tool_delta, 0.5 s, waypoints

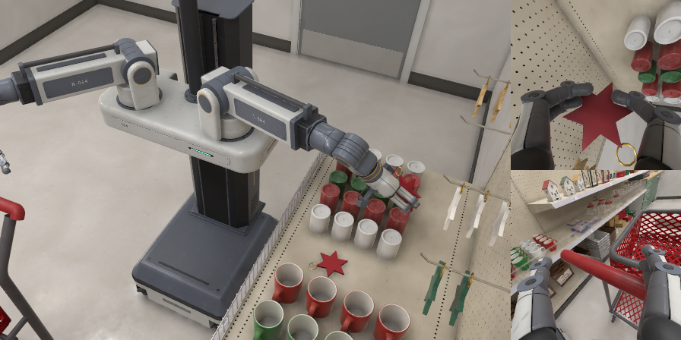R -693 830 793, 25 29 -92, -97 13 -22, 126, tips 0 -75 146, 12 74 147, -12 74 147. L 382 913 773, 66 75 -2, -39 37 84, 31, tips 0 29 131, 12 -11 128, -12 -26 132. Camera 1198, 0 71 70, 100 0 0

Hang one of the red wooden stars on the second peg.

R500500500 L450497438490481563485t500489495i500500500m500515493
